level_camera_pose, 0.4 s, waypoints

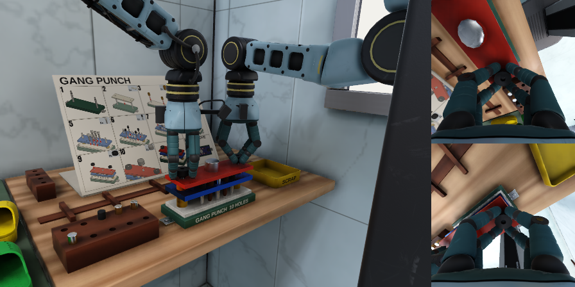R 55 191 634, 0 100 0, 100 0 9, 5, tips 18 -10 131, 19 10 131, -19 10 131, -19 -8 130. L -58 192 534, 0 100 0, 19 0 -98, 7, tips 19 11 131, 19 -12 132, -19 -11 131, -19 11 132. Base. Camera 295, 1 25 97, 100 -3 0
R514548408500600500600500509005t500500500i500500500m500500500r500500500 L485548383500600500519500402007t500500500i500500500m500500500r500500500 B500500500

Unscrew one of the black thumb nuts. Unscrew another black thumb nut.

R514548409500600500600500509000t500514493i500480489m500479489r500518490 L486548383500600499519500402000t500483490i500529482m500528482r500471482
